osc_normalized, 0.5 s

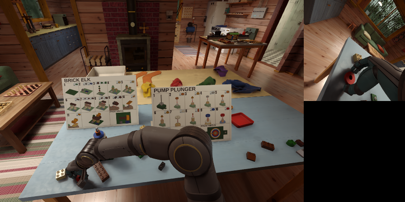R 330 423 793, 0 0 -100, 31 95 0, 43, tips 13 12 105, 20 67 106, 6 67 105. Base. Head -5 34. Camera 28 152 1357, 83 -7 -56, -9 -100 0

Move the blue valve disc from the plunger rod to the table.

[0.076, -0.060, 0.444, -0.003, -0.002, -0.202, -0.30, 0.004, -0.029, 0.000, 0.000, 0.031, 0.000, 0.000, 0.033, 0.000, 0.000, 0.000, 0.000, 0.000, 0.000]
